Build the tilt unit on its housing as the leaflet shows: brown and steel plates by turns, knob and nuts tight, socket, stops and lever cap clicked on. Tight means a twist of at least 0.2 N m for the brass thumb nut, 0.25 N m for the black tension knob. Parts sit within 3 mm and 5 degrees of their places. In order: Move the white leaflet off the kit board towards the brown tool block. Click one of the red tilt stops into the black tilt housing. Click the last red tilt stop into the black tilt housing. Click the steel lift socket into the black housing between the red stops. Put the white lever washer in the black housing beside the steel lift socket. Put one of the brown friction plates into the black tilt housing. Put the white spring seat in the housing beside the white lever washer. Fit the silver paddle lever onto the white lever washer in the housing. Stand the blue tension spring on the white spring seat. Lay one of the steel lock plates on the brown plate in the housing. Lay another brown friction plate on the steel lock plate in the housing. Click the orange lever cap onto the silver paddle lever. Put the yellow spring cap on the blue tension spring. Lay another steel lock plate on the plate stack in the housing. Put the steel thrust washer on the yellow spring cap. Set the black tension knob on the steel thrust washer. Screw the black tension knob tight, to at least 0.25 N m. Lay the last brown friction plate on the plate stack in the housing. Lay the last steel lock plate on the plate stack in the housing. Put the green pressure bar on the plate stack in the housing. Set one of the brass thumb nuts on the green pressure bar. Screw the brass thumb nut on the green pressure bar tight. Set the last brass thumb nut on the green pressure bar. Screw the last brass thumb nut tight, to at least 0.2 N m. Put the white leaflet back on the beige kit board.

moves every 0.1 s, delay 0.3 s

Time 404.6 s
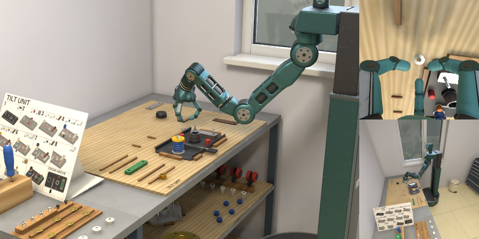C519 R504698826500600500559500419038t500472637i524514636m476514636e567677798

R500516500
R500511500
R500505500
R500502500
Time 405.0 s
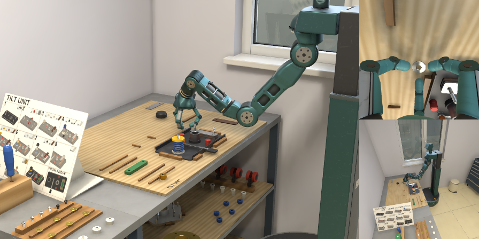C519 R504706826500600500558500419038t500472637i524514636m476514636e570680798

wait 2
Rt500503500i498499500m502499500
Rt500505500i496498500m504498500
Rt500505500i496498500
Rt500504500i496498500m504498500
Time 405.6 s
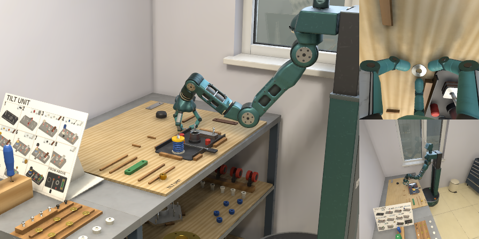C519 R504707826500600500558500419037t500473636i523514636m477514636e571680798

Rt500503500i496498500m504498500
Rt500503500i496498500m504498500
Rt500503500i496498500m504498500
Rt500498500i496498500m499500500
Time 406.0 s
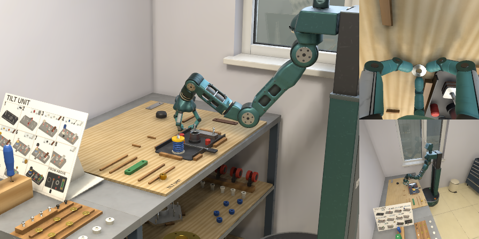C519 R504707826500600500558500419026t500479636i519511636m481511636e571680798

Rt500500499i499499499m501499499
Rt500502498i496498497m504498497
Rt500504498i496497497m506497497
Rt500503499
Rt500502499i497498498m504497498
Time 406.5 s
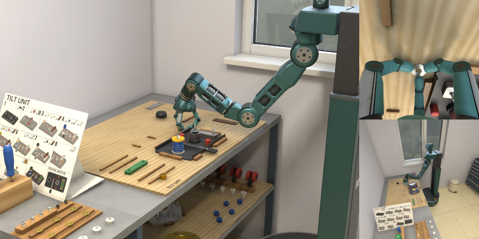C519 R504707826500600500558500419023t500479636i516509636m482510636e571680798

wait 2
R499491500
R497481498
R488472492500497500500
R479469483500495499500
R473472473500492499500
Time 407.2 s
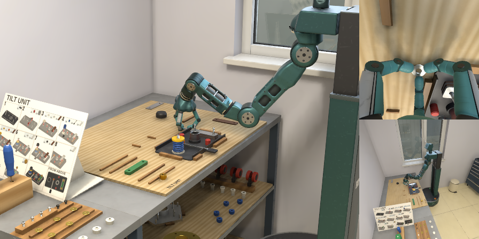C519 R503703826500600500558500419023t500479636i516509636m482510637e569679798

R471478465500491500500
R473483459500490500500
R477486455500490500500
R482489452500490501500
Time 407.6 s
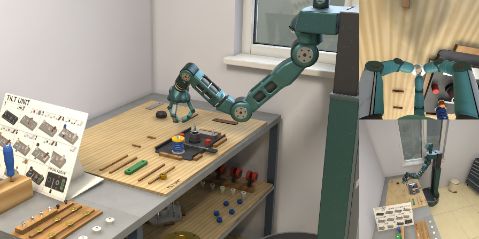C519 R495693817501600500565499424023t500479636i516509636m482510637e559671794

R486491450500489501500
R491492449499489500500
R496494449499489500500
R502495449500489500500
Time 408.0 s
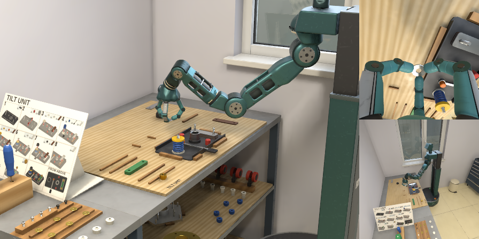C519 R486687798500600500575500434023t500479636i516509636m482510637e553665785

R508495448500489501500
R514495449499490500500
R518496453499490500500
R520497462500491500500
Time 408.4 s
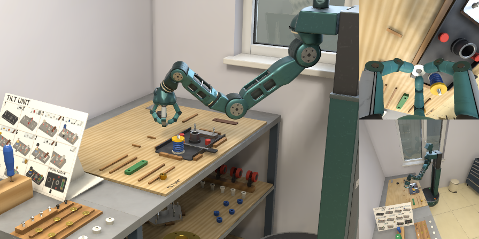C519 R485685773500600500586500449023t500479636i516509636m482510637e554665774

R520498472500493500500
R513499485
hold
hold
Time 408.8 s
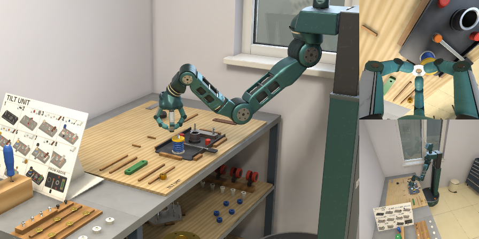C519 R492683758500600500591500460023t500479636i516509636m482510637e558667766

hold
R505505505
R510510508501499500500
R508511507
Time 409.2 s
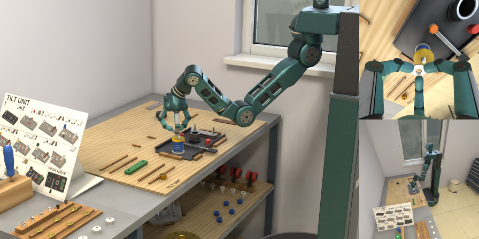C519 R494683756500600500592500461023t500479636i516509636m482510637e559668765

R503508503501500500500
R500507501
R500507500
R500504500
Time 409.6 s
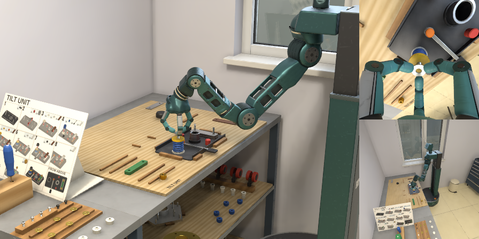C519 R497687758500600501592500462023t500479636i516509636m482510637e562671767

hold
hold
R500503500
R500506500
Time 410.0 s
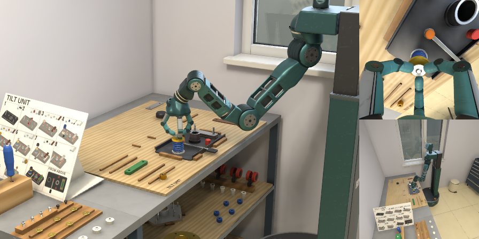C519 R497689758500600501592500462023t500479636i516509636m482510637e563672767

R500505500
hold
hold
Ri498499498m504498498
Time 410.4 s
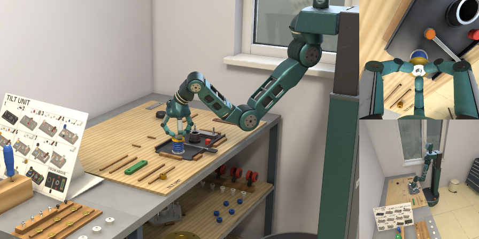C519 R497691758500600501592500462023t500479636i516509636m482510637e563673767

Rt500501500i499500500m501499500
Rt500499500i501500500m499500500
Rt500498500i501501500m499501500
Rt500497500i502501500m498501500
Rt500495500i506504500m495503500
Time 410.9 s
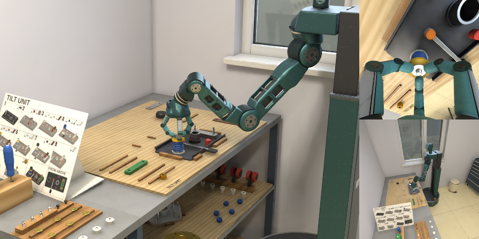C519 R497691758500600501592500462024t500479636i516509637m482510637e563673767

Rm496502500
hold
hold
hold
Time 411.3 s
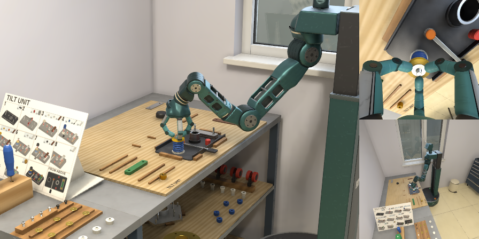C519 R497691758500600501592500462034t500474636i521512636m478513637e563673767

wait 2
R500491500
R500481500
R500476500
R501478500
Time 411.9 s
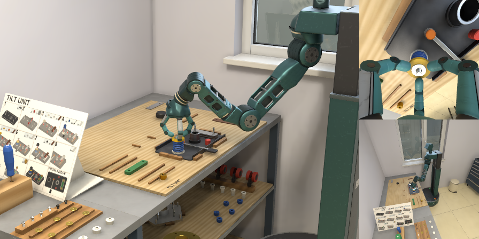C519 R497690758500600501592500462036t500473636i523513637m477513637e563672767

R500486500
R500495500
hold
hold
